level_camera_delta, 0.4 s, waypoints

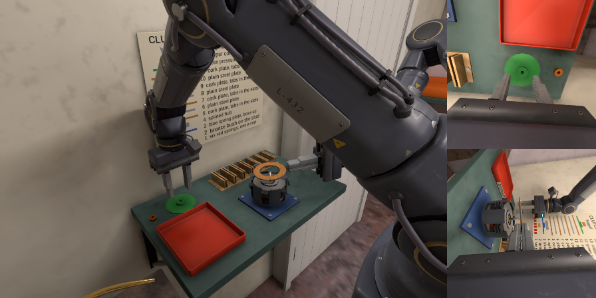R 160 309 532, -98 12 -15, -12 -99 -2, 2. L -129 358 522, 0 100 0, -78 0 -62, 41. Base. Camera 408, -2 43 90, 100 4 0

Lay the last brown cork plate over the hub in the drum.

R500523499500501501498 L500500500 B500500500
